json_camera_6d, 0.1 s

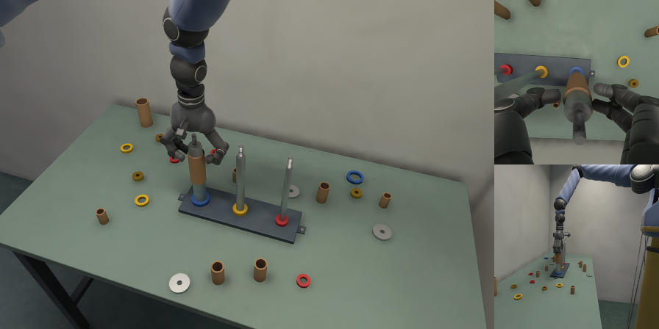R -132 -18 956, -3 71 71, -95 -24 19, 50, tips 0 -37 161, 15 36 164, -15 36 164. Base. Camera 859, 2 -71 -71
{"arm": {"position": [-0.132, -0.018, 0.956], "rotation": [-0.304, 0.666, -0.681, -0.952, -0.238, 0.193], "gripper": 0.050, "thumb": [0.000, -0.037, 0.161], "index": [0.015, 0.036, 0.164], "middle": [-0.015, 0.036, 0.164]}, "base": [0.000, 0.000, 0.000]}

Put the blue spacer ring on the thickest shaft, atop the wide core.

{"arm": {"position": [-0.131, -0.046, 0.928], "rotation": [-0.305, 0.667, -0.680, -0.952, -0.238, 0.193], "gripper": 0.054, "thumb": [0.000, -0.039, 0.163], "index": [0.015, 0.038, 0.166], "middle": [-0.015, 0.038, 0.165]}, "base": [0.000, 0.000, 0.000]}
